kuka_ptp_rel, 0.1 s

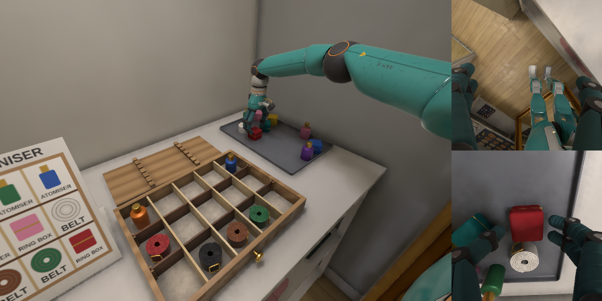R joints 65 86 -95 36 128 -72 -92, 354 -744 897, 1 1 -100, 65 76 2, 55, tips 0 -37 146, 12 36 147, -12 36 147. L joints 100 64 -78 98 -75 90 -35, 465 200 1059, 1 0 -100, 0 -100 0, 126, tips 0 75 145, 12 -74 147, -12 -74 147. Torso joints 487. Base. Camera 339 27 1323, 15 -80 -58, -98 -17 -2

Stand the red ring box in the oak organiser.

R: PTP_REL {A1 0.01, A2 0.00, A3 0.00, A4 0.13, A5 -0.04, A6 0.08, A7 0.11}
R: GRIP(55.8)
